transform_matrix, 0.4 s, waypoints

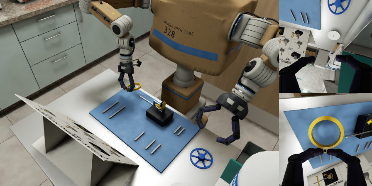R 356 -102 70, 26 24 -93, 14 95 28, 7, tips 0 -13 130, 0 11 130. L 436 346 219, 66 -14 -74, -11 95 -28, 49, tips 0 33 130, 0 -33 130. Base. Camera 864 452 768, -53 -49 -69, -68 74 0
right matrix: -0.954 0.142 0.262 0.356 0.208 0.948 0.240 -0.102 -0.215 0.284 -0.935 0.070; gripper: 0.007; thumb: 0.000 -0.013 0.130; index: 0.000 0.011 0.130
left matrix: -0.746 -0.114 0.656 0.436 -0.270 0.953 -0.141 0.346 -0.608 -0.282 -0.742 0.219; gripper: 0.049; thumb: 0.000 0.033 0.130; index: 0.000 -0.033 0.130
base: 0.000 0.000 0.000

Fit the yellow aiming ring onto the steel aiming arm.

right matrix: -0.865 0.453 0.215 0.352 0.494 0.693 0.525 -0.093 0.089 0.560 -0.824 0.072; gripper: 0.000; thumb: 0.000 -0.006 0.126; index: 0.000 0.000 0.123
left matrix: -0.746 -0.115 0.656 0.436 -0.270 0.953 -0.140 0.346 -0.608 -0.282 -0.742 0.219; index: 0.000 -0.032 0.130
